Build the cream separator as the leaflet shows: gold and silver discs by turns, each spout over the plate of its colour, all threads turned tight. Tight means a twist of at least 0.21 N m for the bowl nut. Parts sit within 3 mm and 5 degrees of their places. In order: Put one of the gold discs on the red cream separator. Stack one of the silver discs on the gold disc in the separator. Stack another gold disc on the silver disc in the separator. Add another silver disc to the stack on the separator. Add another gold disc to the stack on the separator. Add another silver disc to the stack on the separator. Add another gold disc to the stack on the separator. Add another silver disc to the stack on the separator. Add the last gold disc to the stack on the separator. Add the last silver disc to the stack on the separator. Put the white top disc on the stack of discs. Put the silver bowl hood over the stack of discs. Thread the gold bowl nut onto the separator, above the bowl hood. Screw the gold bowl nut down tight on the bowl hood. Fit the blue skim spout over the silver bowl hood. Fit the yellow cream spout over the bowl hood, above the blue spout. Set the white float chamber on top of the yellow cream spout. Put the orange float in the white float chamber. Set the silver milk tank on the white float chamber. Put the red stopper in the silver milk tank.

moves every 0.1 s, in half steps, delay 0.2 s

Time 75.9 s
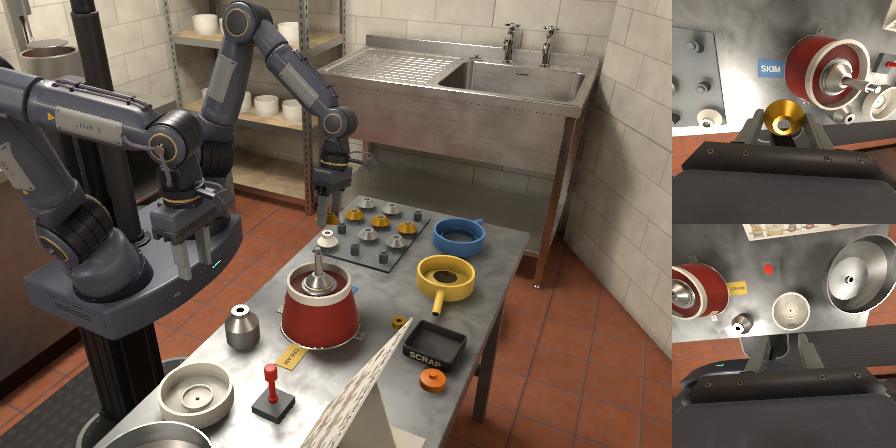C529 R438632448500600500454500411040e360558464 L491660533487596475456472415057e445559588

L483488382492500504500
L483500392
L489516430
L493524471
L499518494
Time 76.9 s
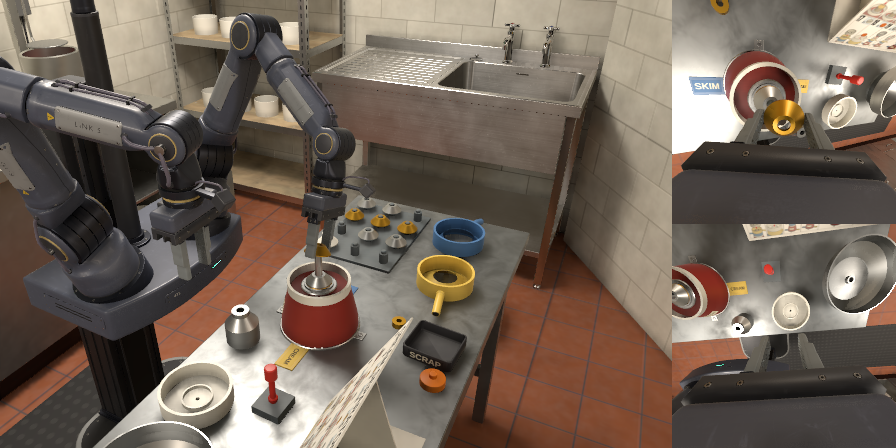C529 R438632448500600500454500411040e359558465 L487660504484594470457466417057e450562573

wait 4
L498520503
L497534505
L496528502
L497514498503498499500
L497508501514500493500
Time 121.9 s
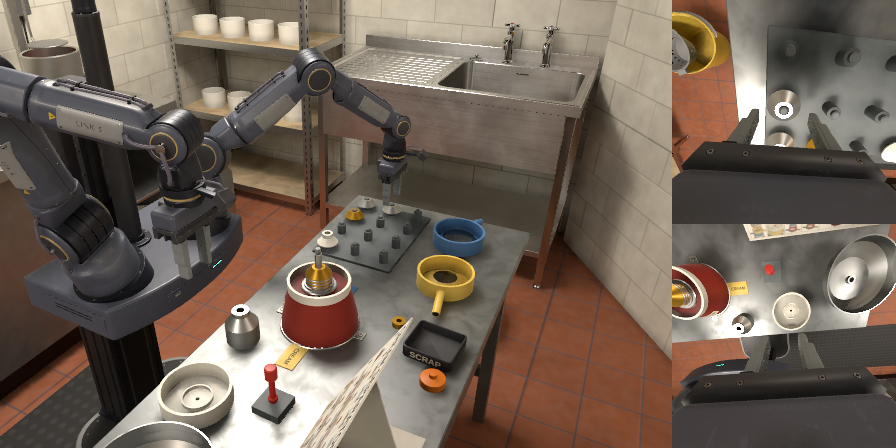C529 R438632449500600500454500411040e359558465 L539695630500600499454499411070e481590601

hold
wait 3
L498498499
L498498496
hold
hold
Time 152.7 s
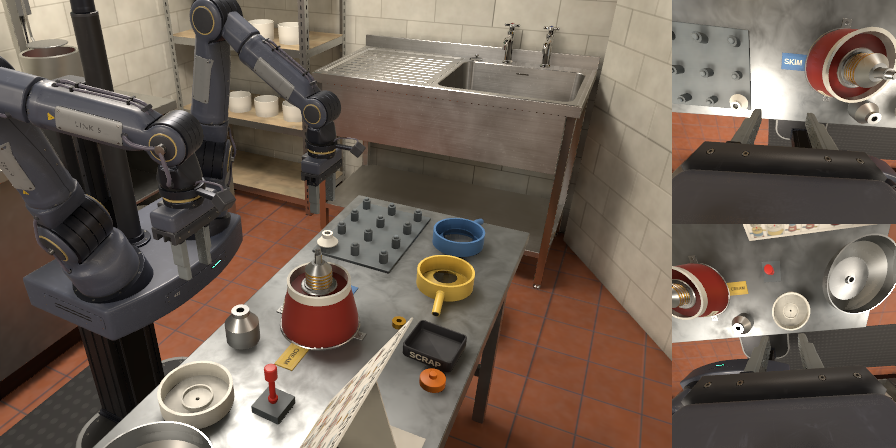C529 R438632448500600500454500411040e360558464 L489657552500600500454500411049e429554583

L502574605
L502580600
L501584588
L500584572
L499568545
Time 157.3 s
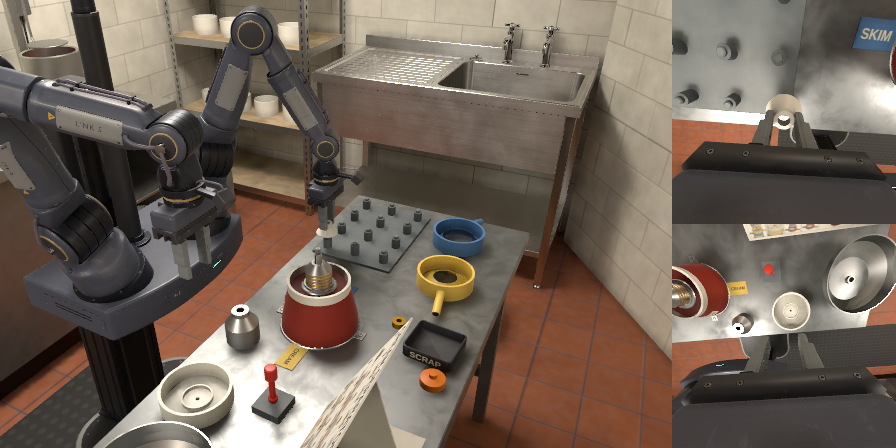C529 R438632448500600500454500411040e360558464 L490682576500600500454500411028e442558580

L492428393496500502500
L491432388493500503500
L491438388493500503500
L492444386493500503500
L492448383493500503500e503510427
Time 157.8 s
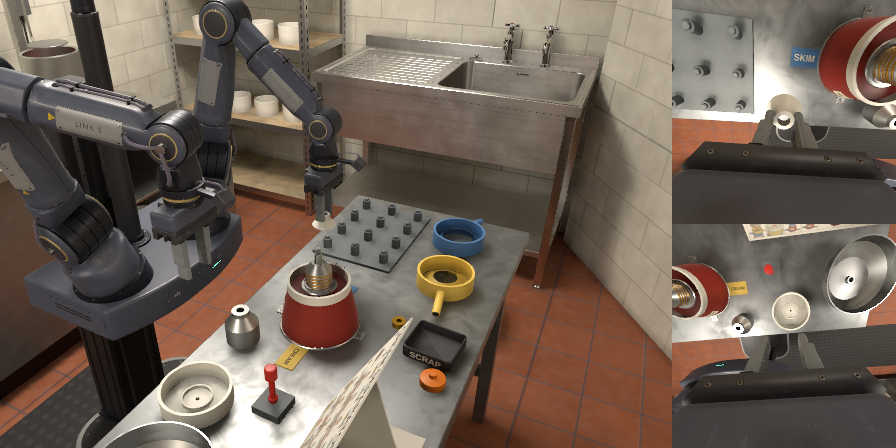C529 R438632448500600500454500411040e360558464 L489664551498600496454496411028e433555579

L492456383
L491464381496502502500
L492484393
L493502406497500501500
L496522445
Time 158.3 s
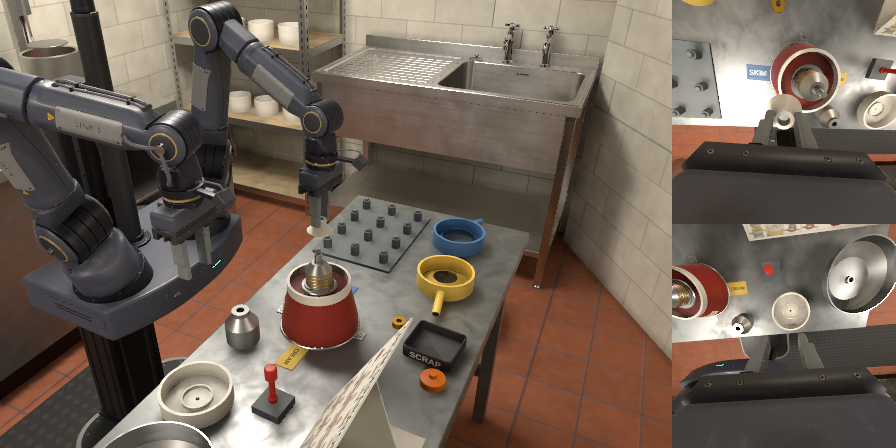C529 R438632448500600500454500411040e360558464 L488651516495600492454491412028e431557561

L497530479
L498522499
hold
hold
hold
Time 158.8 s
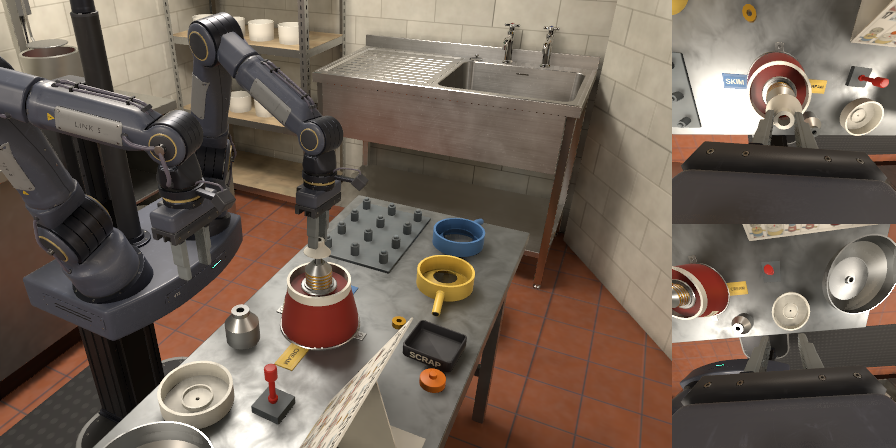C529 R438632448500600500454500411040e360558465 L487655505495599491454490412028e432560554

hold
hold
hold
L499500504
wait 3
L498512503
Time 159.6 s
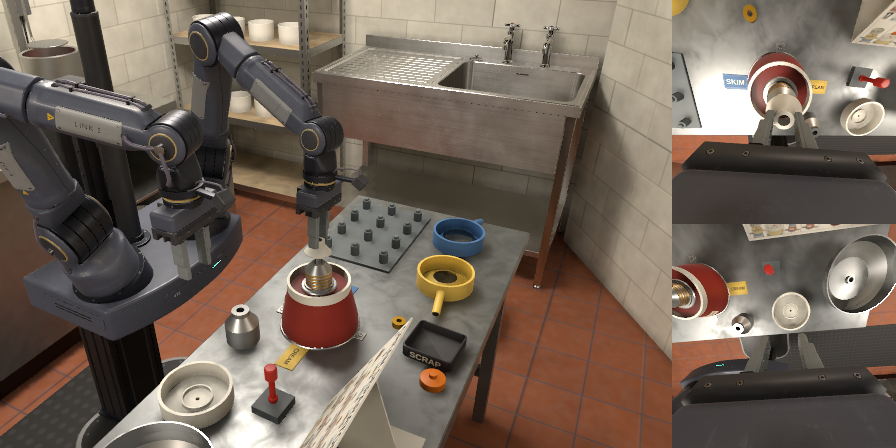C529 R438632448500600500454500411040e360558464 L487655505495599491454490412028e432560555

L498524503497500501500
L498526503
L499518502
L498510499
hold
L494502501
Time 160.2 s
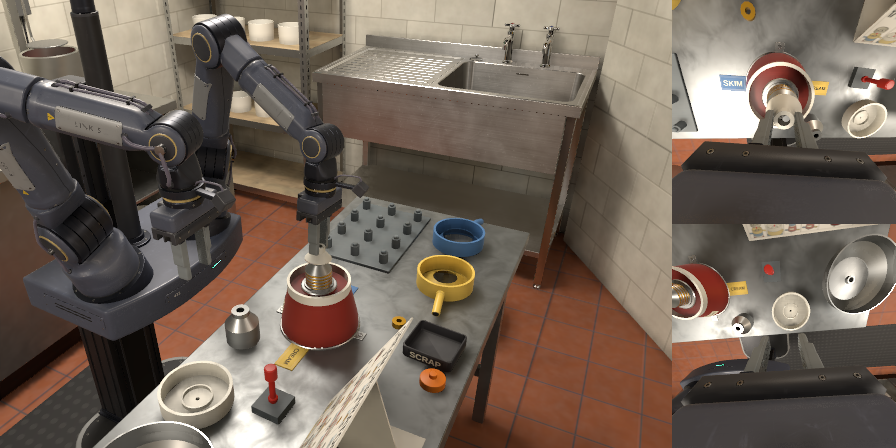C529 R438632448500600500454500411040e360558464 L488659505495599490454489412028e434561554

L493502503
L494502501503500499500
L497502501507500497500
L497506501512500493500
L498510503516500491500
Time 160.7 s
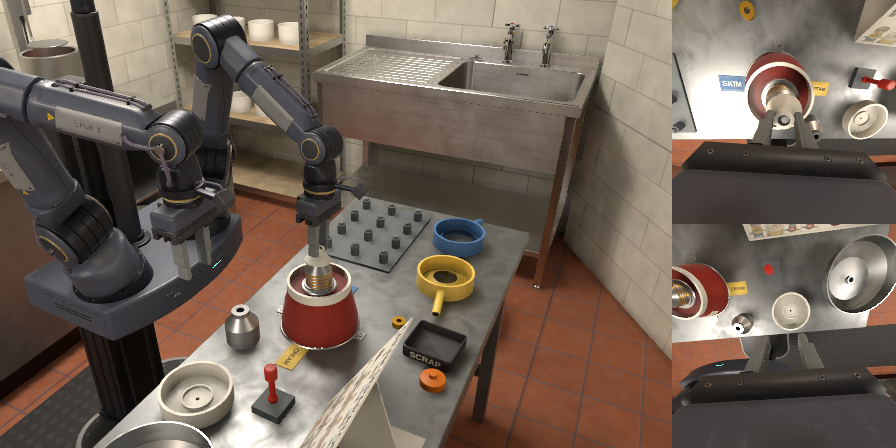C529 R438632448500600500454500411040e360558464 L487660505495599491454490412028e434561553

Le499520458
hold
L498500503500500500500
hold
L498502503
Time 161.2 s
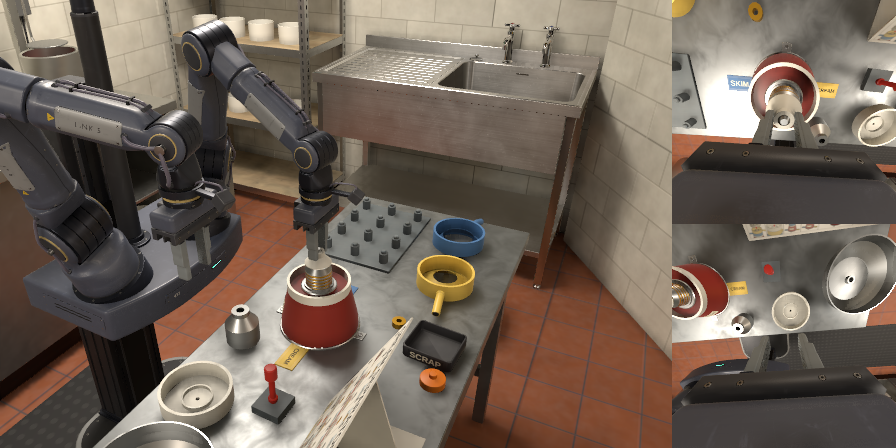C529 R438632448500600500454500411040e360558465 L487661505500600499454499411028e430562547

L498508503
L499514502
L499516502502500501500
L499514502502500501514
hold
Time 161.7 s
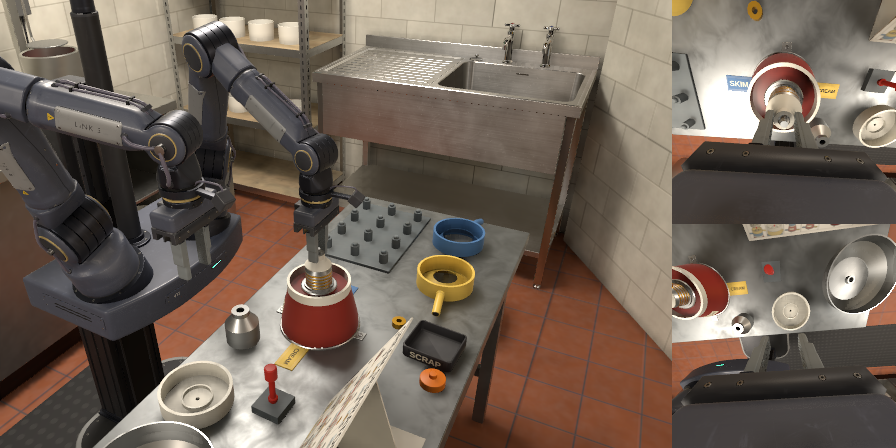C529 R438632448500600500454500411040e360558465 L487664505499600500454500411028e431563546

hold
hold
hold
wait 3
L498482503
L496460502
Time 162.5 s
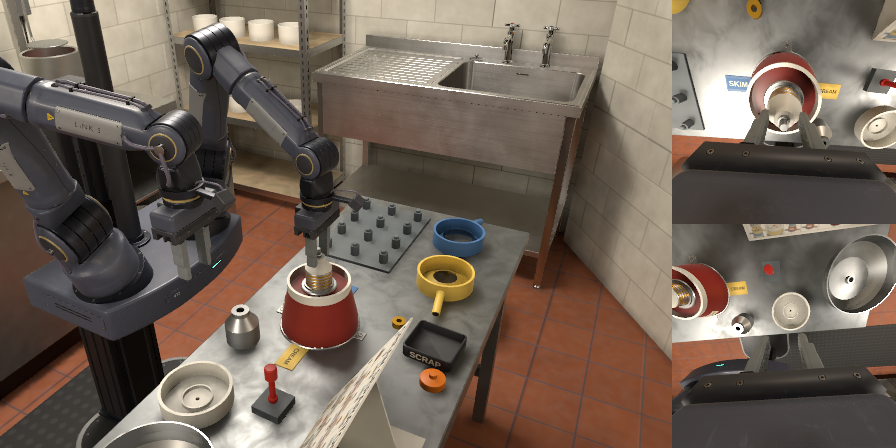C529 R438632448500600500454500411040e360558464 L487665505499600500454500411042e431564545

L484440499498502499500
L466436494498506499540
L438464485500518500540
L412500477500532500540
L398536472501546498540
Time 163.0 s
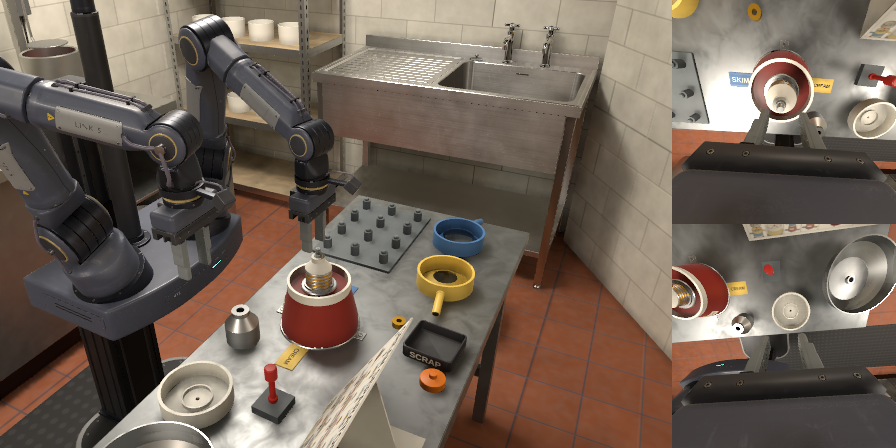C529 R438632448500600500454500411040e360558465 L483652504500600499451499413042e425559552

L392558470501554498540
L395576473500556500535
L406584475500552500500e493522449
L421590481500540500500e495530439
L432594483499526502500e500534432
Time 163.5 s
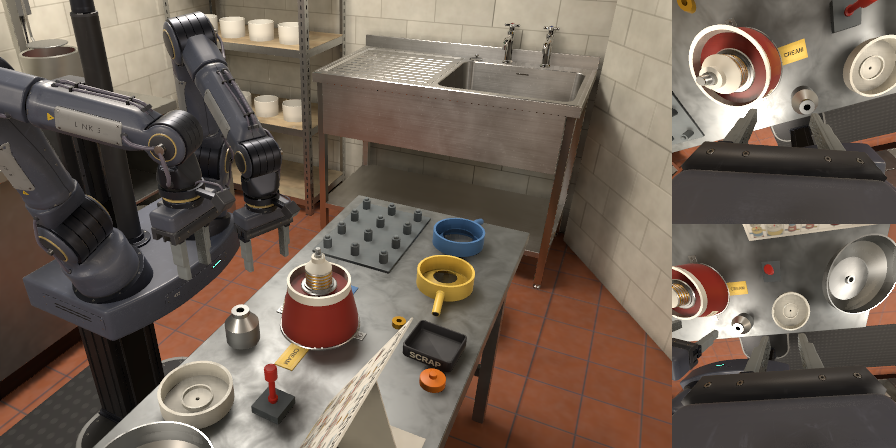C529 R438632448500600500454500411040e360558464 L456665496500600500418500443089e418560549

L458576491497512501500e510532442
L484552499
L496526502
hold
L499500502500500500500
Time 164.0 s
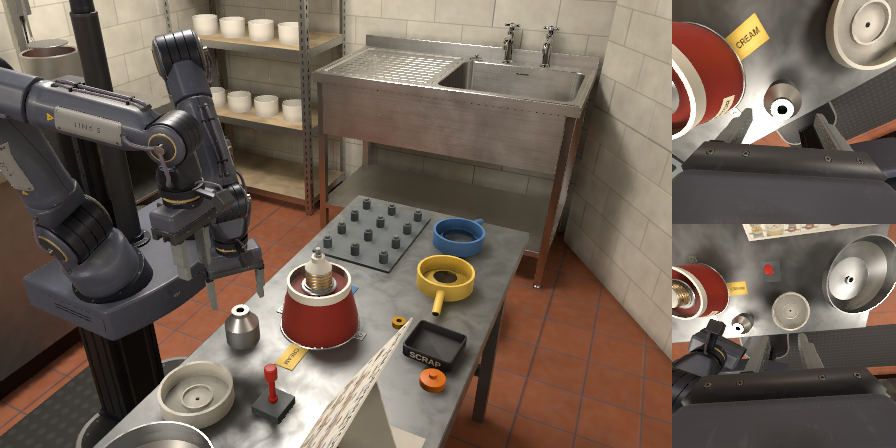C529 R438632448500600500454500411040e360558464 L445684492500600500410500457090e417565538

hold
L501504503
L499518504
L499536504
L501554503
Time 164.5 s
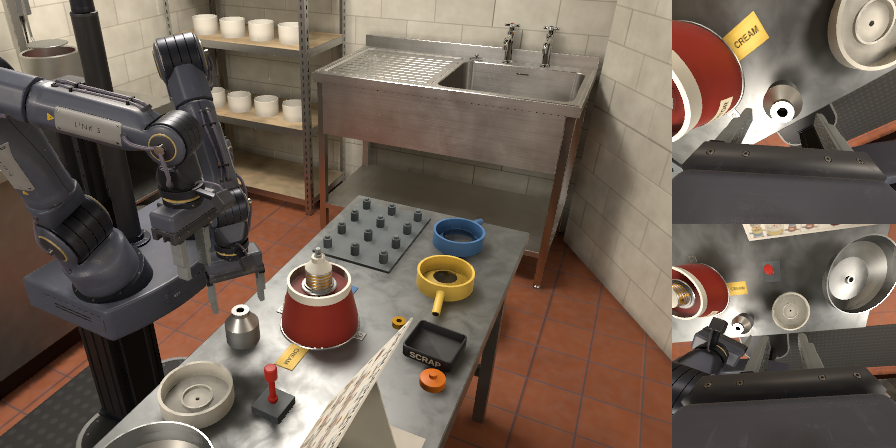C529 R438632448500600500454500411040e360558464 L445685492500600500410500457090e417566538

L501562503
L499556504
L498544503
L499526502
L499510502
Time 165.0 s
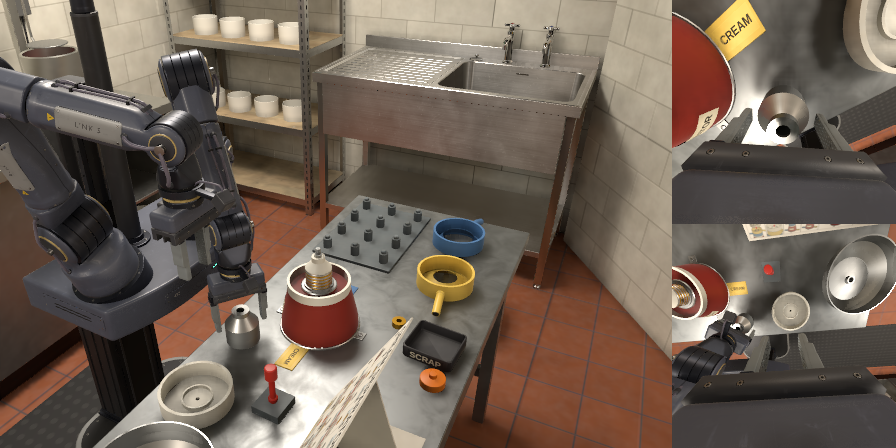C529 R438632448500600500454500411040e360558464 L445699493500600500410500457090e421572529

hold
L498500503500500500479
L499500502
hold
hold
hold
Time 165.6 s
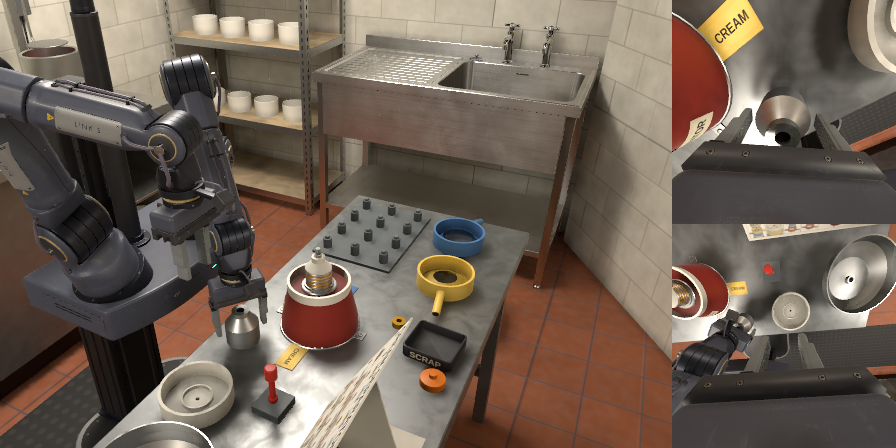C529 R438632448500600500454500411040e360558464 L445701493500600500410500457081e422574527

hold
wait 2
L499480504
L499452504
L502412504500494500500
L509384504500484500500
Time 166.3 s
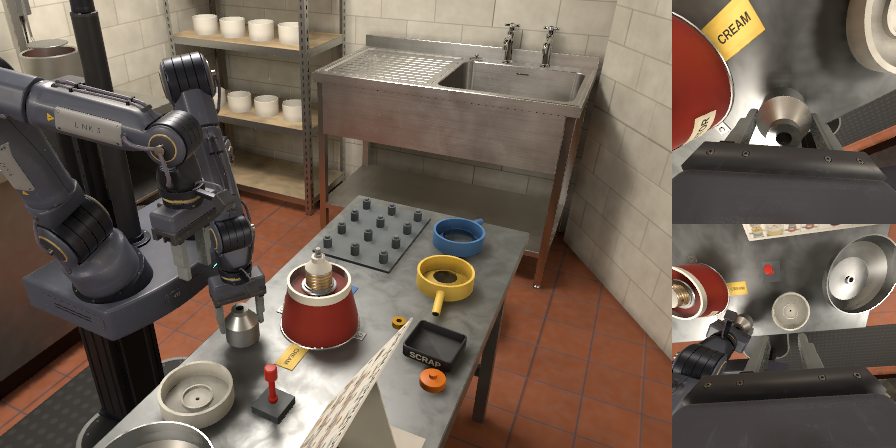C529 R438632448500600500454501411040e360558464 L445698493500600500410500457074e422573528

L522370507500472500500e484458566
L533368512500464500500e487466561
L548376518500456500500e499476548
L565386522500452500500
L587402528500452500500
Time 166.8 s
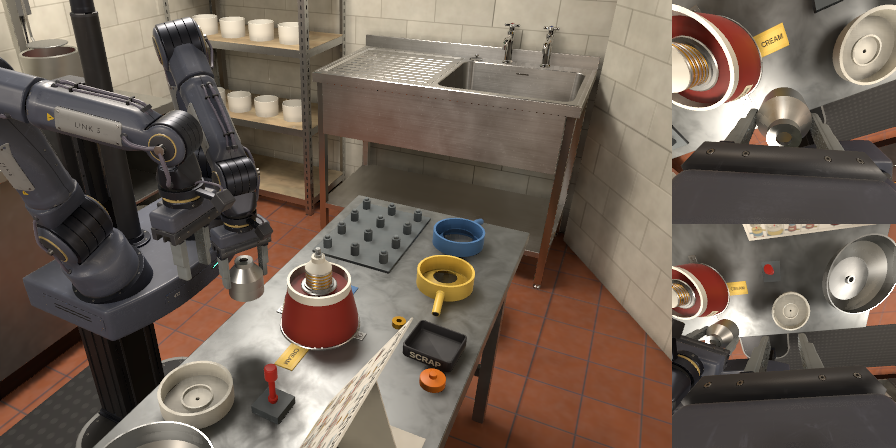C529 R438632448500600500454501411040e360558464 L452663495500600500424500435074e415559550

L603428533500458500500
L615460537500464500500
L615490537501474498500
L587520528501486498500
L551540518
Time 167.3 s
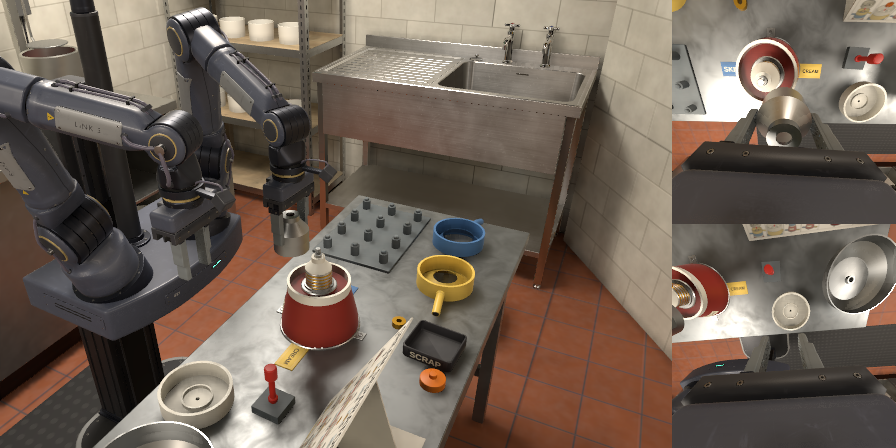C529 R438632448500600500454500411040e360558464 L477647502499600500451499413074e421558555

L520560509e535528456
L504572505e530530452
L497566501e527528456
L497552501
L496528502
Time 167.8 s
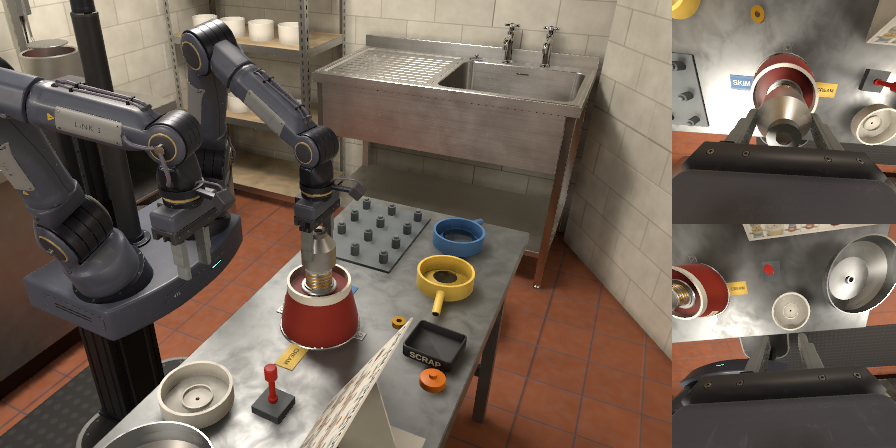C529 R438632448500600500454500411040e360558465 L488662505500600500454500411074e430563546

L498508503
hold
hold
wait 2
L498514503
L498526503
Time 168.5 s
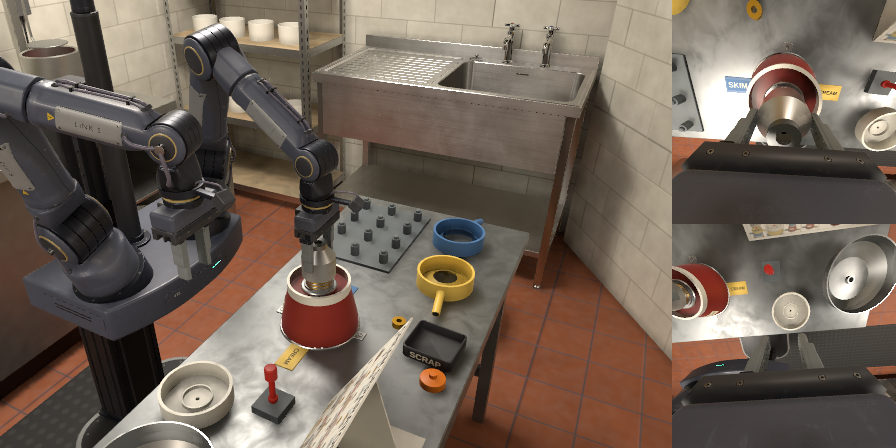C529 R438632448500600500454500411040e360558464 L488666505500600500454500411074e431564545

L498528503
L496522502
L496516502
L499510502
L499508502
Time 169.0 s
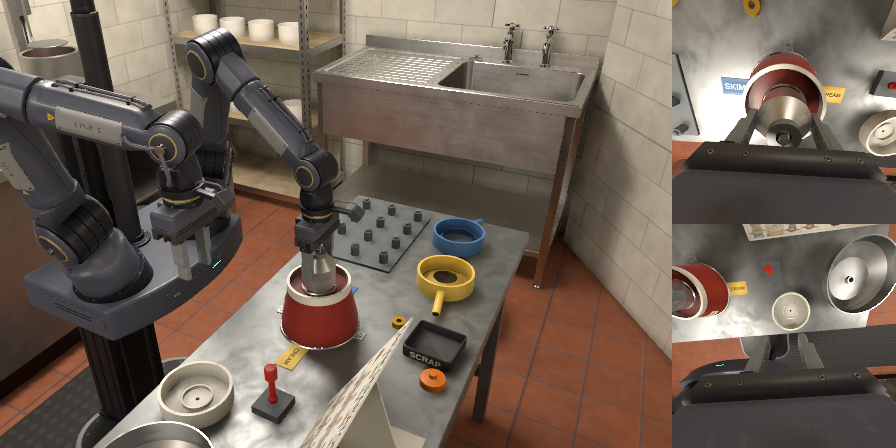C529 R438632448500600500454500411040e360558464 L487671505500600500454500411074e433565543

L498506503
L498504503
hold
hold
L498504503500500500512
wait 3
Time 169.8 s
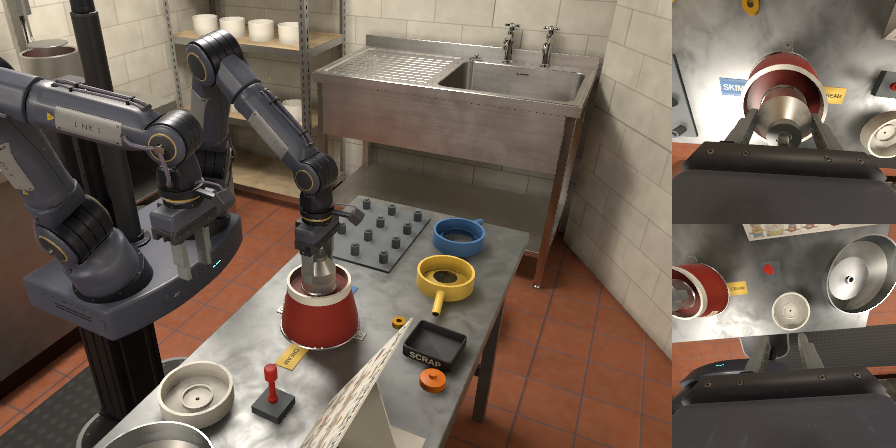C529 R438632448500600500454500411040e360558464 L487673505500600500454500411074e433566542

hold
hold
L499490502
L499470502
L501442503
L502414504
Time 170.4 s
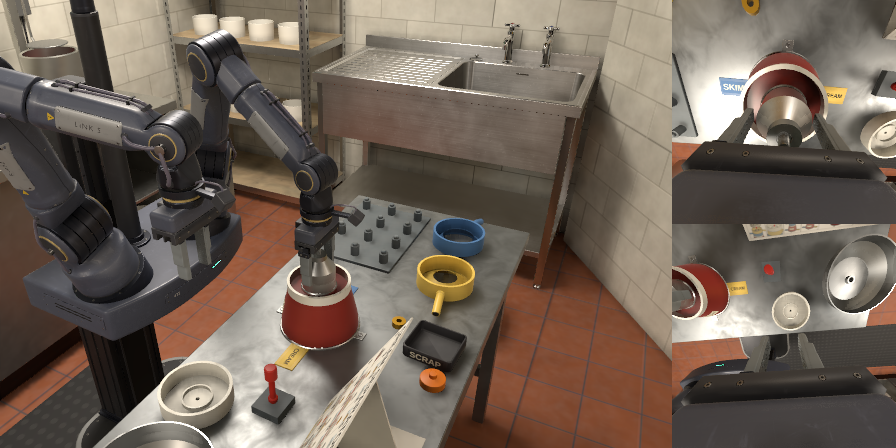C529 R438632448500600500454500411040e360558464 L487672505500600500454500411086e433565543

L515418503500498500500
L539448500e526516486
L566492499500494500466e553538461
L589538497500488500500e580558443
L599570497500482500500e596574437
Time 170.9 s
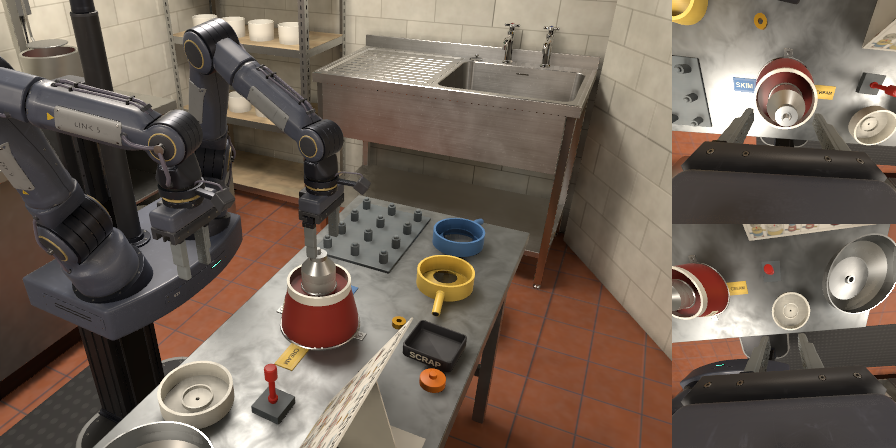C529 R438632448500600500454500411040e360558464 L494654504500600500455500411086e434564546

L596588497500480500500e599586439
L589594497498478499500e595594448
L583600498498478499500e593604455
L576606498498482499500
L566608499498488499500
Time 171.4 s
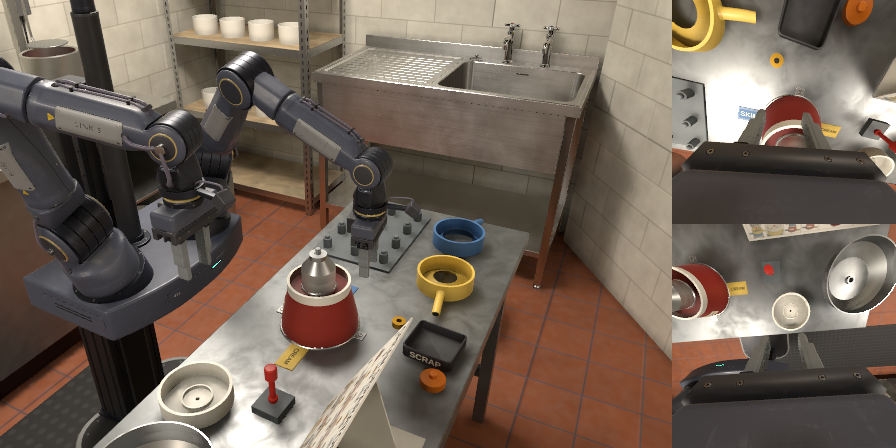C529 R438632448500600500454500411040e359558465 L519674503499600500471500404052e455583534

L546598500
L519572501498498499500
L504544501
L498520503
hold
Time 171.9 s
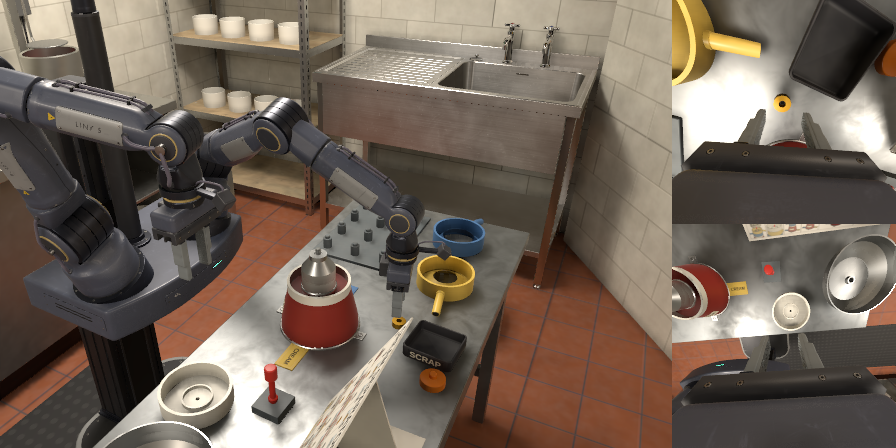C529 R438632448500600500454500411040e359558465 L531696502499600500478500402052e466598531

L496500502
hold
hold
L502516504
L506532506
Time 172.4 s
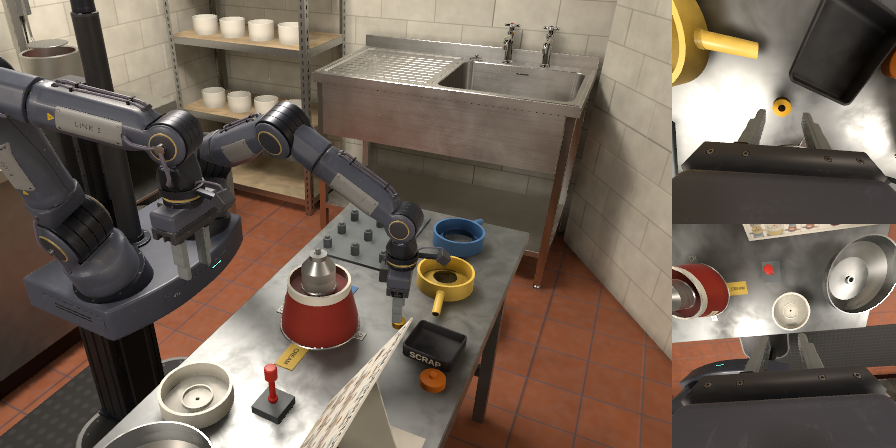C529 R438632448500600500454500411040e359558465 L531699502500600500478500402052e467599530

L503544507500498500500
L499540504
L496526502
hold
hold
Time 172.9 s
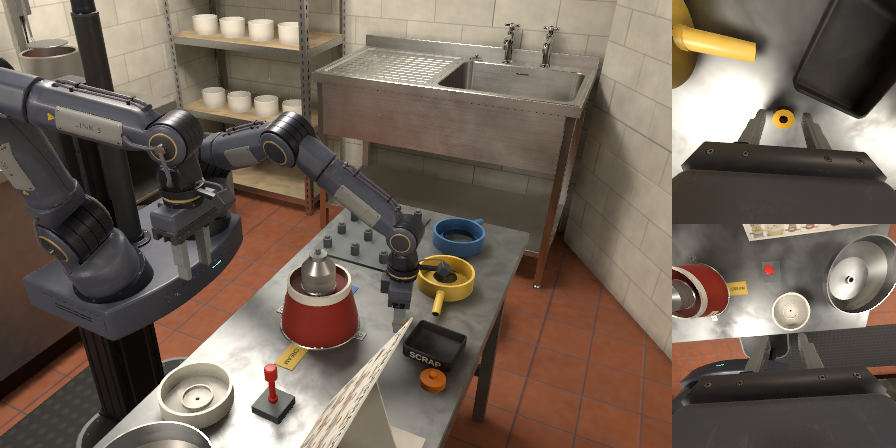C529 R438632448500600500454500411040e359558465 L532707503500600500479500402052e469605529

L498500503500500500472
hold
hold
hold
hold
hold
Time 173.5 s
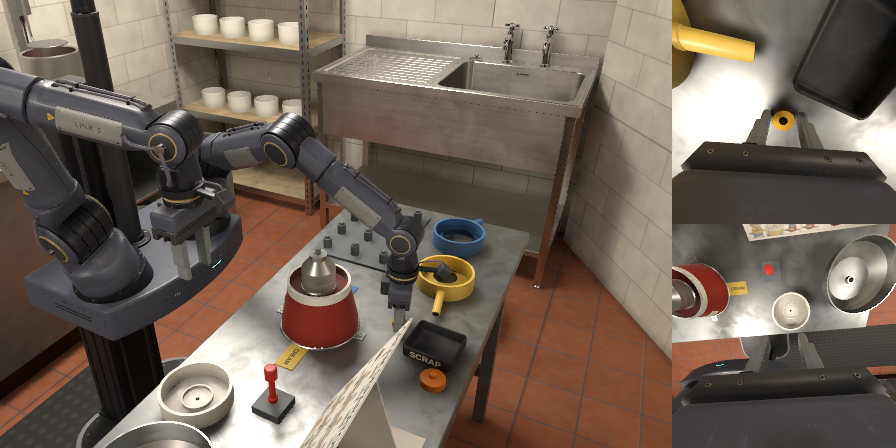C529 R438632448500600500454500411040e359558465 L532707503499600500479500402031e470605529

hold
L496500502498500499492
hold
hold
L499500502
hold
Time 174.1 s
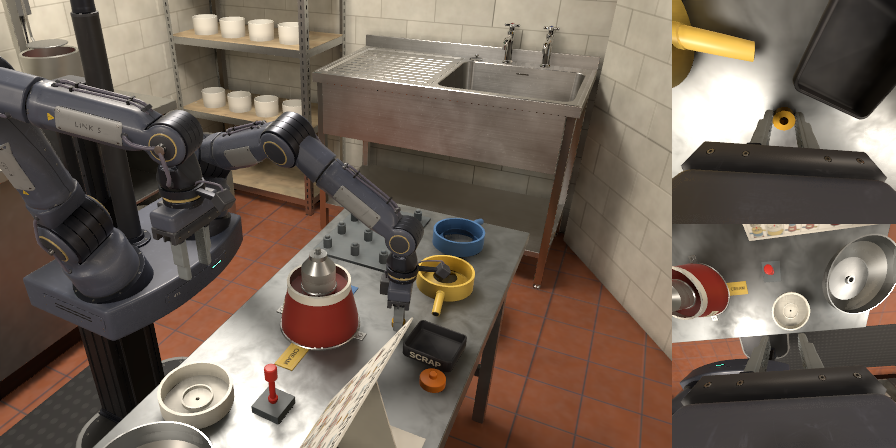C529 R438632448500600500454500411040e359558465 L532707503500600500479499402031e469605530

L498496503
L498478503
L496454502501494498500
L492422502501466498500
L483400503500436500500e472472491
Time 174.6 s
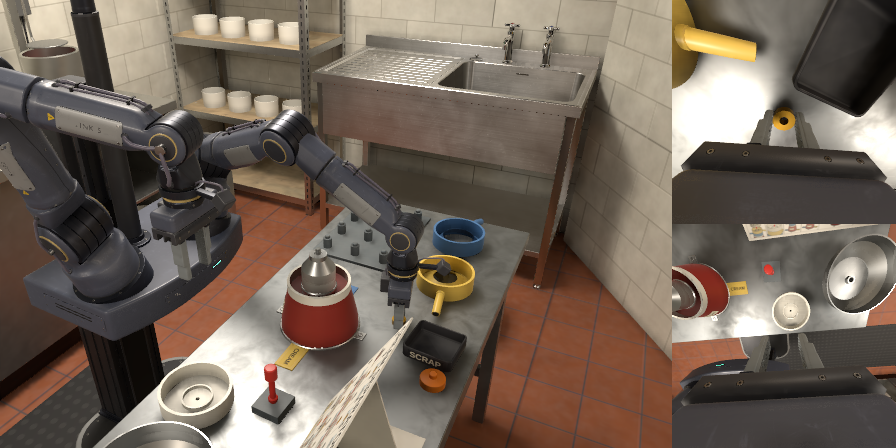C529 R438632448500600500454500411040e359558465 L533704503500600499480499402031e469604530

L478398504500416500500
L472410503502406501500
L469424503502404501500
L466434504500404500500
L461440505500406500500
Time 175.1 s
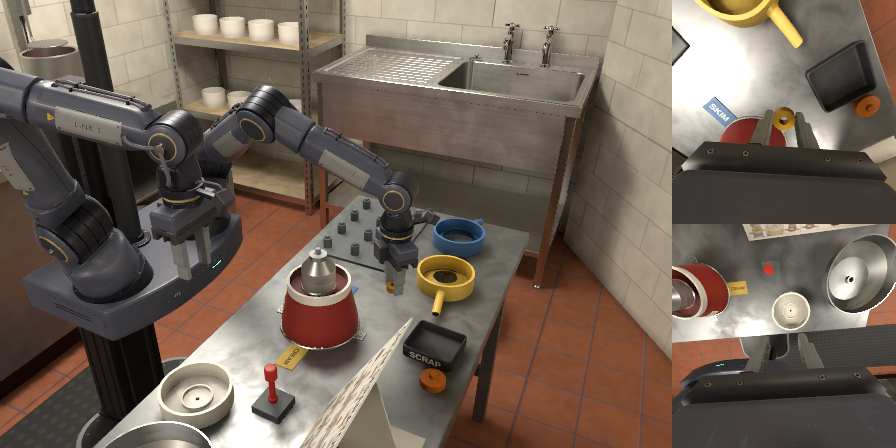C529 R438632448500600500454500411040e359558465 L528680503500600500545500411031e458591529

L458444505500406500500e465494481
L453448505500404500500e461496479
L449450504500404500500e459496479
L445454504500406500500e456496483
L439456505500406500500e452498482
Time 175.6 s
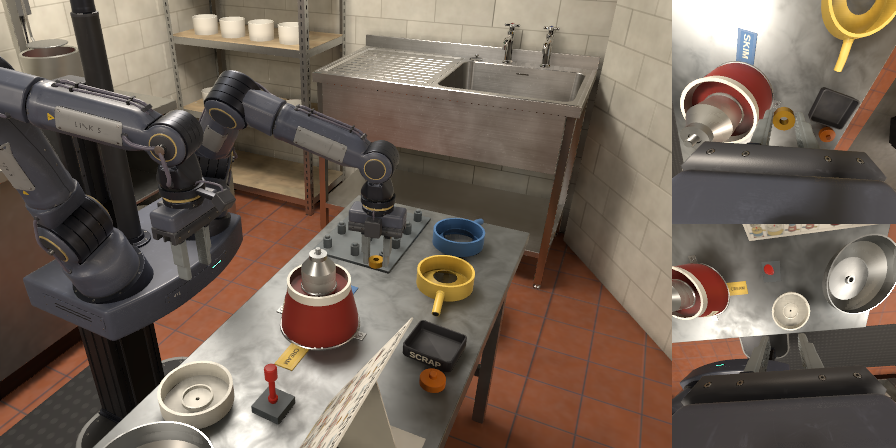C529 R438632448500600500454500411040e359558465 L516663504500600500599500486031e440582526

L431460506500406500500e445500482
L423466506500410500500
L409474506500416500500
L406484507500432500500
L433502506502460501500
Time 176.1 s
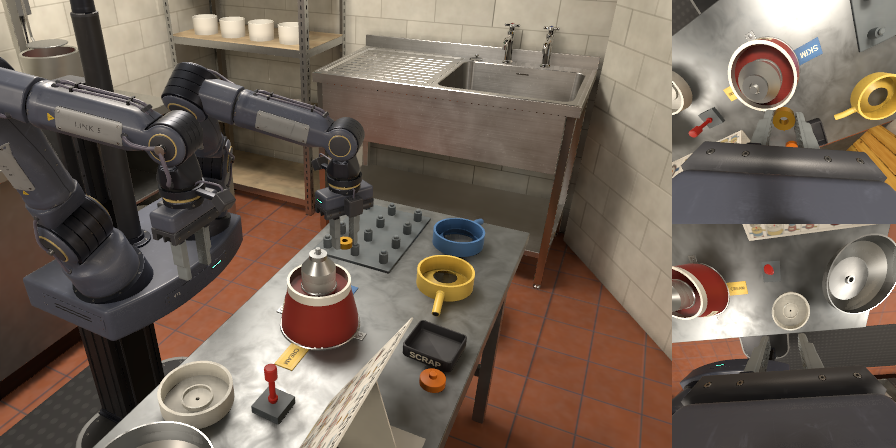C529 R438632448500600500454500411040e360558465 L496653504501600500577500564031e419577524

L468518505
L492518504
L498508503500500500500
hold
hold
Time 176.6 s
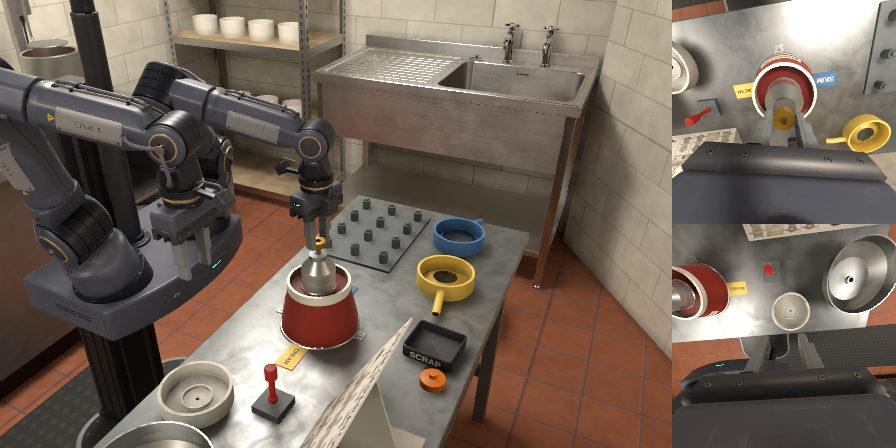C529 R438632448500600500454500411040e360558464 L487655505500600500564500576031e410577523

L498506503
L497510505
L497510505
L498508503
L498506503
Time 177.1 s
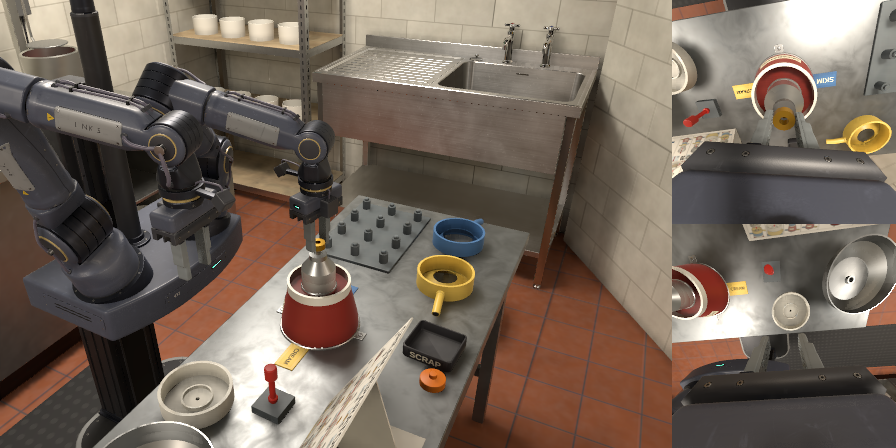C529 R438632448500600500454500411040e360558464 L487656505500600501564500577031e410578523

L498506503
hold
L499502502
hold
hold
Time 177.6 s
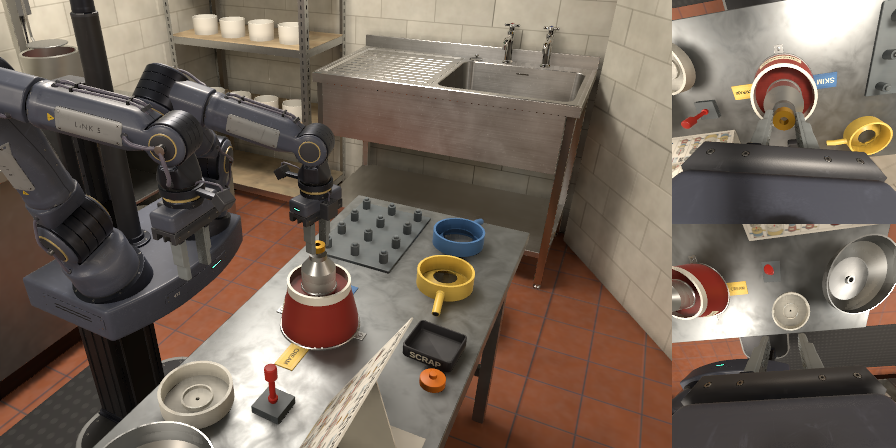C529 R438632448500600500454500411040e360558465 L487657505500600501564499577031e410578523

L498504503
L498508503498508499500
L497506501497548501500e529500500
L499502502500592500500
L499504502500614500500
L499502502499620502500
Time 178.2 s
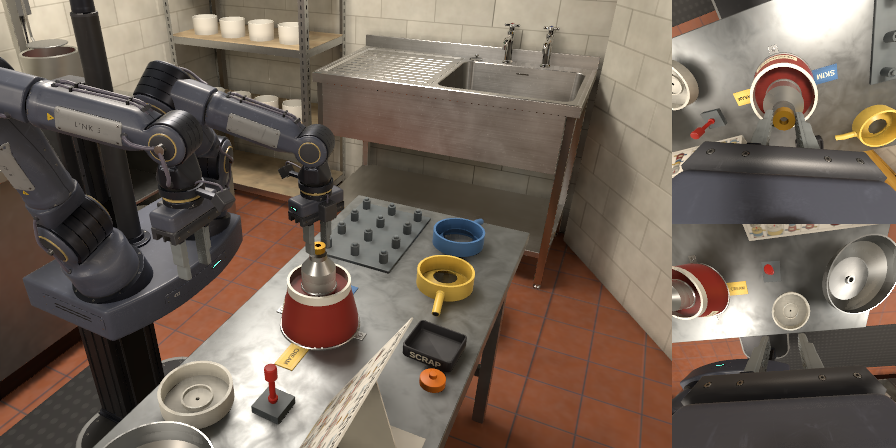C529 R438632448500600500454500411040e360558465 L487658505500600500586499552031e412576525

L499502502499620502500
L499502502500618500500
L499502502498620499500e545486526
L497502501499618502500
L497502501499616502500
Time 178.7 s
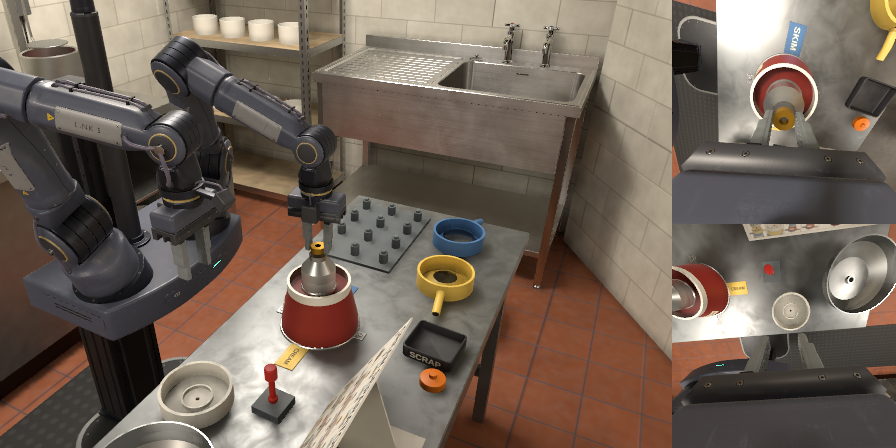C529 R438632448500600500454501411040e360558464 L488658505500600501590500457031e418568534

L497502501500618500500
L497502501498616499500
L497502501499616502500
L497502501499618502500e548502518
L499502502500618500500
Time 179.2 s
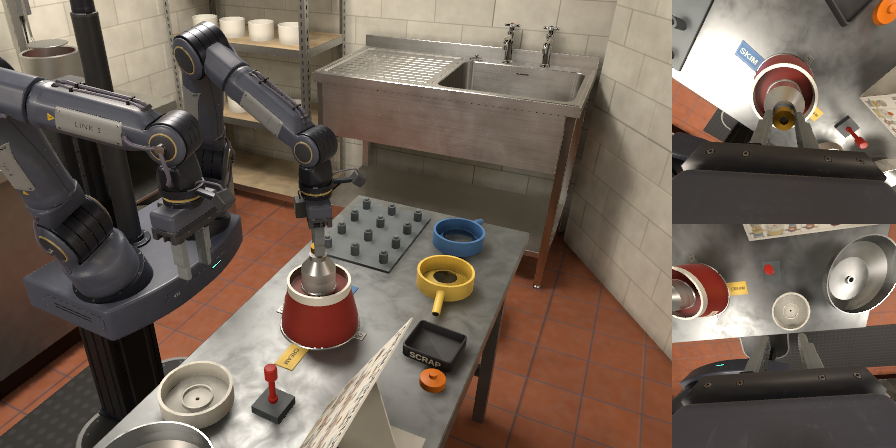C529 R438632448500600500454500411040e360558464 L488658505500600500505500400031e427563545

L497502501498618499500
L497502501500616500500
L497502501500616500500
L497502501499616502500e542510509
L497502501500616500500
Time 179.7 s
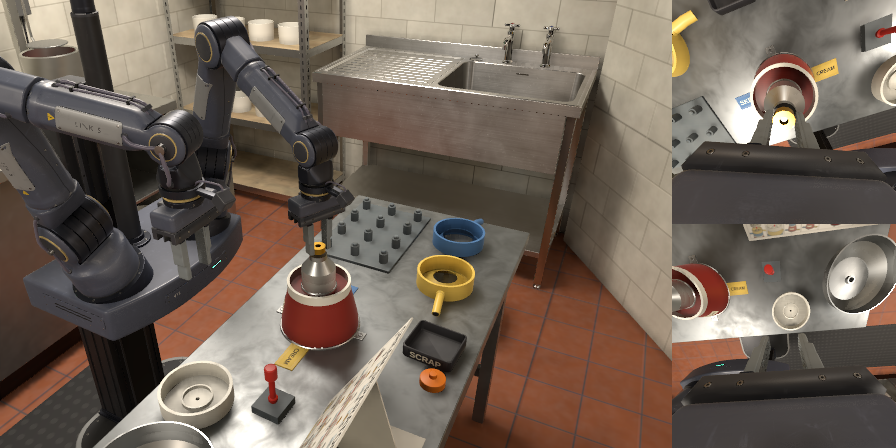C529 R438632448500600500454500411040e360558464 L488658505500600500414500450030e435561554

L497502501500618500500
L497502501499618502500
L497502501499616502500
L496502502500618500500
L496502502500616500500e534514504
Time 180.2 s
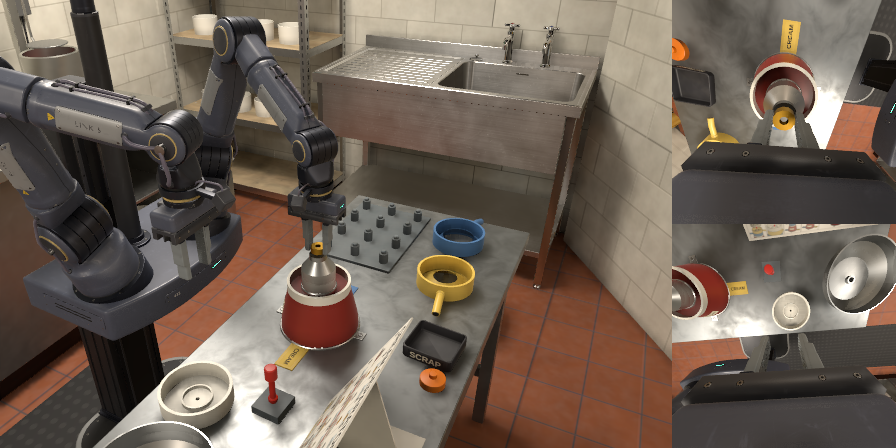C529 R438632448500600500454500411040e360558464 L487659505500600500421500562030e445562562

L496502502499616502500
L496502502500616500500
L496502502500616500500
L496502502500618500500
L496502502500618500500e534520499
